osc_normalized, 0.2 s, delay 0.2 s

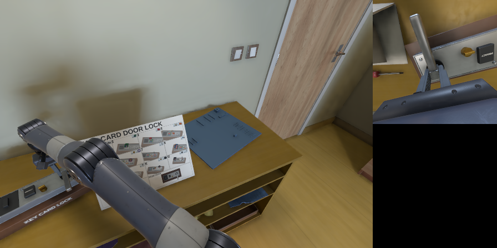R 669 290 109, 0 0 -100, -8 100 0, 21. Base. Camera 13 107 734, 64 -43 -64, -55 -83 0

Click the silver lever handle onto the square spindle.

[0.000, 0.000, 0.000, 0.000, 0.000, 0.000, 0.34, 0.000, 0.000, 0.000]
